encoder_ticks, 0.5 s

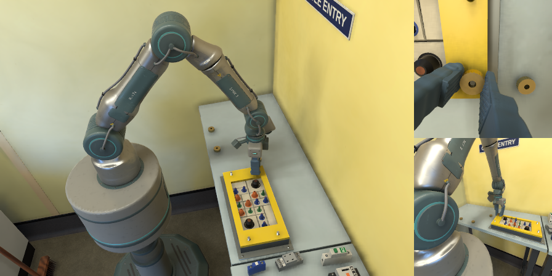R joints 22 37 113 0 30 14, 497 -184 59, 0 0 -100, 59 81 0, 26. Torso joints 234. Base. Camera 40 -889 973, 27 69 -67, 89 -45 -11
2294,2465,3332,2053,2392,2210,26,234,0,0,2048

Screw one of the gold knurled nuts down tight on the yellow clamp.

2305,2472,3314,2050,2401,2870,0,234,0,0,2048
